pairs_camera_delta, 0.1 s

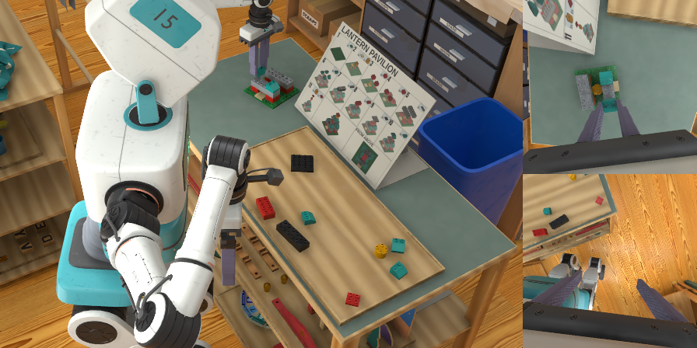R -64 151 1384, -3 71 70, 2 71 -71, 128. L -9 -329 2191, -3 71 71, -69 50 -53, 30. Base. Camera 2146, 3 -71 -70

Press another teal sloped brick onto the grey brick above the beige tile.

L: position x=+0 y=+7 z=+7 grip=-30 | base forward=+0 left=+0 turn_left=+0.0
